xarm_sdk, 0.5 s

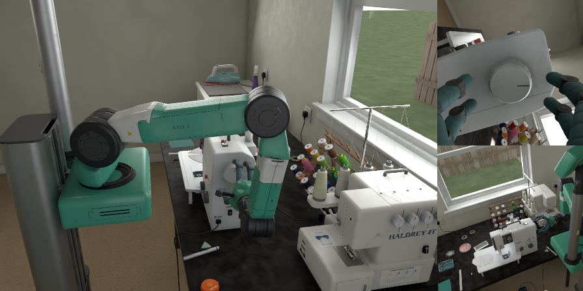R 425 156 235, 0 100 -1, 31 1 95, 90, tips 18 -53 146, 18 53 147, -18 53 147, -18 -54 146. Camera 179 -853 795, 17 90 -40, 98 -19 0
arm.set_servo_cartesian([425.2, 155.9, 235.2, 90.4, -17.9, 179.9])
arm.set_gripper_position(606)
arm.move_thumb(18.2, -53.2, 146.4)
arm.move_index(18.4, 52.8, 146.5)
arm.move_middle(-18.4, 53.0, 146.7)
arm.move_ring(-18.4, -53.7, 146.5)

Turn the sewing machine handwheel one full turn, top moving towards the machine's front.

arm.set_servo_cartesian([425.9, 112.7, 234.2, 90.5, -17.9, 179.9])
arm.set_gripper_position(609)
arm.move_thumb(18.1, -53.0, 146.4)
arm.move_index(18.4, 53.6, 146.2)
arm.move_middle(-18.4, 53.4, 146.2)
arm.move_ring(-18.4, -53.1, 146.6)
